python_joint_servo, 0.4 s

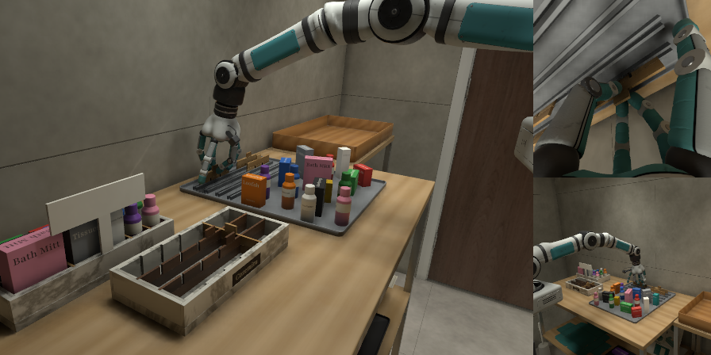R joints 12 74 41 1 53 -2, 833 -158 47, 21 -3 -98, 96 -17 21, 13, tips 0 -14 147, 89 -29 145, 9 12 147, -9 12 147, -43 -14 147. Torso joints 721. Base. Camera 377 707 354, 32 -89 -32, -94 -35 5
arm.servo_j([0.206, 1.290, 0.711, 0.015, 0.927, -0.043])
arm.gripper.move(0.013)
arm.move_thumb(0.000, -0.014, 0.147)
arm.move_index(0.089, -0.029, 0.145)
arm.move_middle(0.009, 0.012, 0.147)
arm.move_ring(-0.009, 0.012, 0.147)
arm.move_little(-0.043, -0.014, 0.147)
torso.move(0.721)
base.move(0.000, 0.000, 0.000)

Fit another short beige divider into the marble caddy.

arm.gripper.move(0.000)
arm.move_thumb(0.000, -0.004, 0.145)
arm.move_middle(0.004, 0.005, 0.146)
arm.move_ring(-0.002, 0.002, 0.144)
